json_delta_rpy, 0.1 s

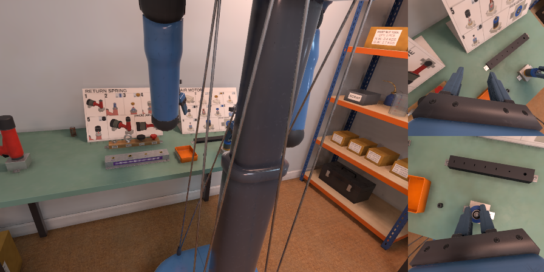R 412 -194 91, 43 20 -88, 42 -91 0, 21. L 565 42 201, 35 -36 -87, -71 -71 0, 56. Base. Camera -538 319 603, 84 -33 -43, -33 -94 8

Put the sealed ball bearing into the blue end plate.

{"right": {"position": {"x": -0.1, "y": 0.1, "z": -2.2}, "grip": 0.38}}
